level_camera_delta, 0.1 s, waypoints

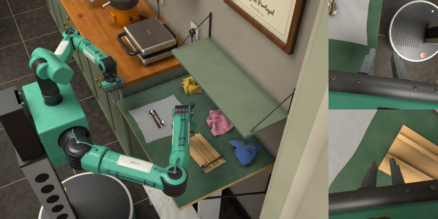R 32 1448 1201, 6 98 20, 95 0 -32, 26. L -323 1402 1416, 14 94 -32, -90 -1 -43, 33. Base. Camera 1504, -4 72 69, 100 5 0

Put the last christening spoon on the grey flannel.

R534500458499515500504 L500500501 B500500500
